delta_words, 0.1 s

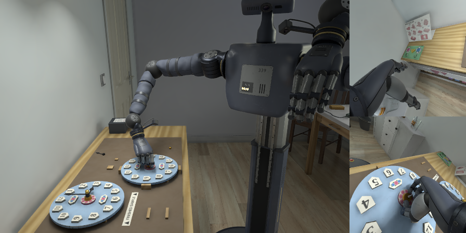R -129 561 1019, 7 100 3, 44 0 -90, 11, tips 19 29 107, 17 65 109, 7 45 63, -10 43 56, -22 42 51. L 274 151 513, 0 100 0, 66 0 75, 96, tips 15 12 123, 21 -106 124, 4 -106 125, -12 -107 122, -28 -104 102. Base. Camera 607, -1 30 95, 100 2 0

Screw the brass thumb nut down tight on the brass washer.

R right 1 near 1 ccw 10 open 4t500497500i500502500m500500500r500500500l501499500 L right 0 B500500500
